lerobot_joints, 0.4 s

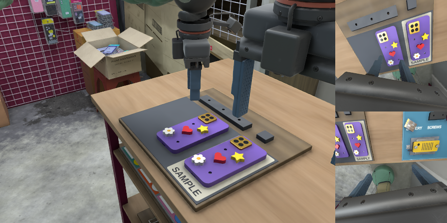R joints -17 134 26 119 128 -73 40, 615 -334 245, 0 0 -100, 0 -100 0, 110. L joints 107 23 -97 97 105 -87 35, 753 -53 138, 0 0 -100, -62 -78 0, 45. Torso joints 540. Camera 352 -451 426, 54 66 -52, 76 -65 -3
{"right_j1.pos": -16.9, "right_j2.pos": 133.7, "right_j3.pos": 26.1, "right_j4.pos": 119.2, "right_j5.pos": 128.2, "right_j6.pos": -73.2, "right_j7.pos": 40.4, "right_grip.pos": 100, "left_j1.pos": 107.0, "left_j2.pos": 22.6, "left_j3.pos": -97.4, "left_j4.pos": 96.9, "left_j5.pos": 105.1, "left_j6.pos": -87.3, "left_j7.pos": 34.6, "left_grip.pos": 41, "t1.pos": 540.4}

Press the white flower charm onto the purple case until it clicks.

{"right_j1.pos": -16.9, "right_j2.pos": 133.7, "right_j3.pos": 26.1, "right_j4.pos": 119.3, "right_j5.pos": 128.1, "right_j6.pos": -73.1, "right_j7.pos": 40.4, "right_grip.pos": 100, "left_j1.pos": 106.9, "left_j2.pos": 22.6, "left_j3.pos": -97.5, "left_j4.pos": 96.8, "left_j5.pos": 104.9, "left_j6.pos": -87.2, "left_j7.pos": 34.6, "left_grip.pos": 41, "t1.pos": 540.4}
